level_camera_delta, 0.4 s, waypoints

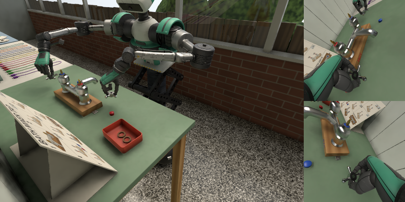R -614 458 969, 0 100 0, 8 0 -100, 11, tips 15 28 124, 15 64 126, 7 44 66, -10 41 59, -21 41 53. L -217 464 758, 0 100 0, 100 0 6, 11, tips 15 -29 125, 15 -66 125, 6 -44 67, -10 -40 59, -21 -40 54. Base. Camera 1380, -2 56 83, 100 4 0

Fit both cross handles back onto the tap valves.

R535412469500500500489t501508498i501492498m500500500r499501499l500499500 L468414496500497500489t500493499i501506499m500499498r500499500l500499499 B500500500
